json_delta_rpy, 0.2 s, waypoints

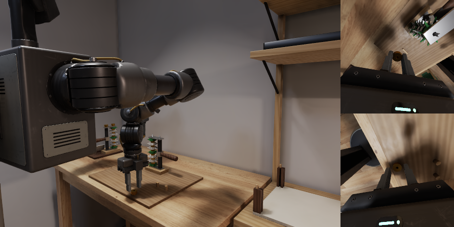R 353 -106 45, 0 0 -100, 96 -27 0, 36. L 633 78 177, 0 0 -100, -93 -38 0, 24. Base. Camera -258 -667 418, 84 53 -11, 53 -84 -2

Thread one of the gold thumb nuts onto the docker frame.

{"right": {"position": {"x": -0.2, "y": -0.1, "z": 0.2}, "rotation": {"roll": 0.0, "pitch": -0.1, "yaw": 0.0}}, "left": {"position": {"x": -16.1, "y": -36.3, "z": 40.8}, "rotation": {"roll": 0.0, "pitch": 0.0, "yaw": 7.0}, "grip": 0.15}}
